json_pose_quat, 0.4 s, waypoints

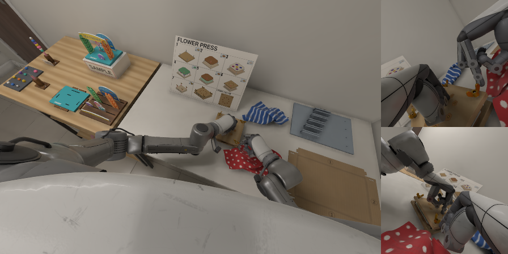R 435 -174 53, 38 31 -87, 76 43 48, 0, tips 22 48 87, 19 49 134, 7 47 80, -11 43 72. L 513 -126 44, 31 -38 -87, -66 57 -49, 0, tips 22 -48 87, 19 -51 134, 7 -47 80, -11 -43 72. Base. Camera 114 11 736, 47 9 -88, 19 -98 0
{"right": {"position": [0.435, -0.174, 0.053], "rotation": [0.090, 0.481, 0.840, 0.237], "gripper": 0.000, "thumb": [0.022, 0.048, 0.087], "index": [0.019, 0.049, 0.134], "middle": [0.007, 0.047, 0.080], "ring": [-0.011, 0.043, 0.072]}, "left": {"position": [0.513, -0.126, 0.044], "rotation": [0.067, -0.392, 0.884, -0.247], "gripper": 0.000, "thumb": [0.022, -0.048, 0.087], "index": [0.019, -0.051, 0.134], "middle": [0.007, -0.047, 0.080], "ring": [-0.011, -0.043, 0.072]}, "base": [0.000, 0.000, 0.000]}

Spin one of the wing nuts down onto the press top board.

{"right": {"position": [0.435, -0.146, 0.053], "rotation": [0.089, 0.480, 0.840, 0.237], "index": [0.018, 0.054, 0.135]}, "left": {"position": [0.514, -0.125, 0.035], "rotation": [0.065, -0.393, 0.884, -0.243], "thumb": [0.023, -0.048, 0.087], "index": [0.018, -0.051, 0.134]}}
